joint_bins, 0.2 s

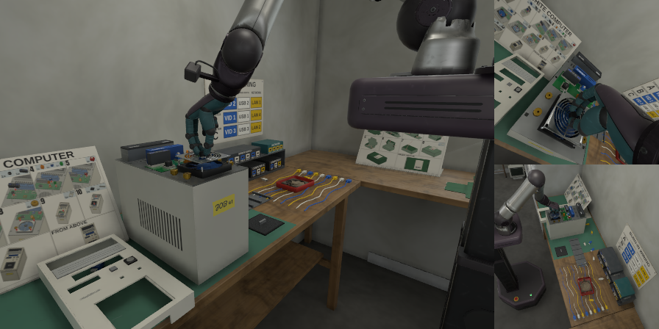R joints -5 45 36 121 67 -45 -51, 452 212 291, 2 -4 -100, 100 1 2, 9, tips 16 34 125, 24 58 125, 6 59 125, -10 43 56, -22 42 51. Torso joints 893. Base. Camera -26 614 422, 63 -73 -26, -76 -65 0

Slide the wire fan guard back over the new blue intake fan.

128 128 128 129 128 128 129 0 128 128 128 128 128 128 128 128 128 128 128 128 128 128 128 128 128 128 128
